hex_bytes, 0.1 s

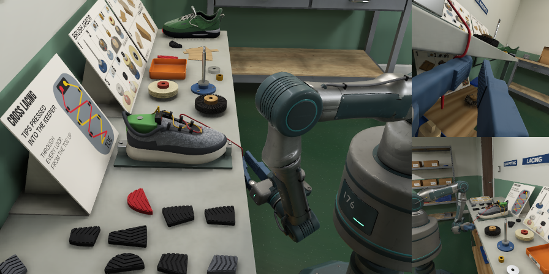R 135 699 977, -51 -23 83, 85 1 52, 15. Base. Camera 1502, 1 54 84, 100 -2 0

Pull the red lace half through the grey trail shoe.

7F380A792800800800D55800800800
